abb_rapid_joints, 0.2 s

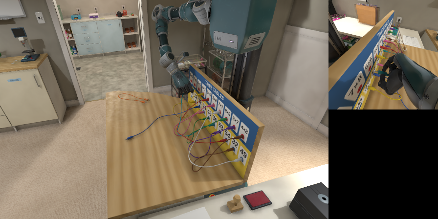R joints 48 82 -105 132 101 -30 -41, 148 -139 176, -47 16 -87, 33 94 0, 1, tips 18 34 106, 19 56 108, 7 45 63, -10 43 56, -22 41 51. Torso joints 858. Base. Camera 771 601 689, -43 -72 -55, -85 53 -4
MoveAbsJ [47.8,82.5,-105.4,132.1,100.5,-30.4,-40.9], vmax, fine, tool0;
g_MoveTo 0.9;
Set_thumb [17.7,34.5,106.1];
Set_index [19.2,55.9,108.4];
Set_middle [6.8,44.9,62.6];
Set_ring [-10.0,42.8,55.8];
Set_little [-21.7,41.5,51.2];
Set_torso [858.0];
Set_base [0.0,0.0,0.0];

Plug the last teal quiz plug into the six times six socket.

MoveAbsJ [47.5,82.4,-105.6,132.1,100.4,-30.2,-41.1], vmax, fine, tool0;
g_MoveTo 0.0;
Set_thumb [18.5,38.6,104.0];
Set_index [19.8,51.6,106.0];
Set_middle [6.8,44.9,63.6];
Set_ring [-10.0,42.8,56.8];
Set_little [-21.0,40.6,52.0];
